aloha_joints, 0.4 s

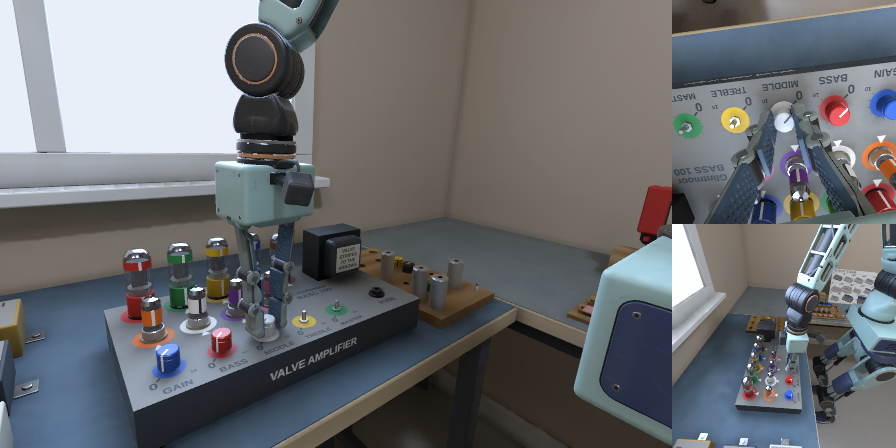R joints -18 35 14 118 -16 28 34, 401 209 85, 0 1 -100, -16 99 1, 21. Torso joints 388. Base. Camera 51 382 297, 76 -60 -24, -61 -79 5
[-0.306, 0.618, 0.241, 2.057, -0.284, 0.494, 0.590, 0.15, 0.388, 0.000, 0.000, 0.000]

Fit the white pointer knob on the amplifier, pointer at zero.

[-0.305, 0.616, 0.242, 2.051, -0.280, 0.507, 0.591, 0.24, 0.388, 0.000, 0.000, 0.000]
